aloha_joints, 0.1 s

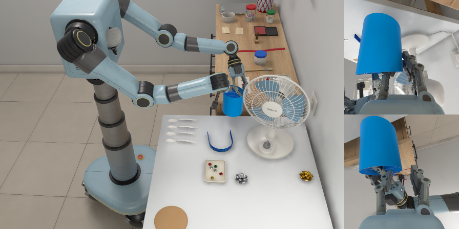R joints 37 -7 70 41 -92 -62, 586 -15 190, 11 73 -67, -96 25 12, 46. L joints 52 -11 36 33 -68 -78, 675 -20 147, 25 -64 -73, 96 25 11, 3. Torso joints 497. Camera 539 -1317 1180, -12 74 -66, 99 10 -7
[0.904, -0.188, 0.635, 0.576, -1.186, -1.364, 0.03, 0.637, -0.122, 1.226, 0.708, -1.614, -1.084, 0.44, 0.497]

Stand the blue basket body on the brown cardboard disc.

[0.905, -0.188, 0.634, 0.577, -1.186, -1.364, 0.00, 0.625, -0.131, 1.165, 0.689, -1.548, -1.128, 0.44, 0.497]
